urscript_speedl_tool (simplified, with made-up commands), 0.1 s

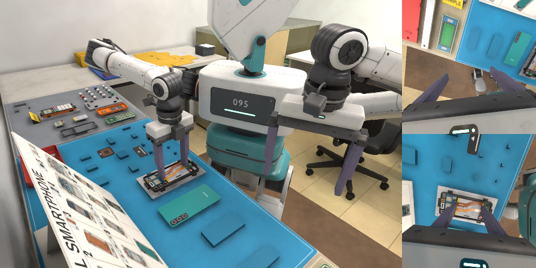R -82 482 598, 0 100 0, 74 0 67, 74. L 208 343 396, 0 100 0, -90 0 43, 128. Base. Camera 514, 0 52 86, 100 0 0

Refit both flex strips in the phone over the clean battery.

right: speedl(in_tool([0.000, 0.000, 0.020, 0.00, 0.00, 0.00]), a=5)
right: rq_move(107)
left: speedl(in_tool([0.000, 0.000, 0.000, 0.00, 0.00, 0.00]), a=5)
left: rq_move(0)
set_base([0.000, 0.000, 0.00])
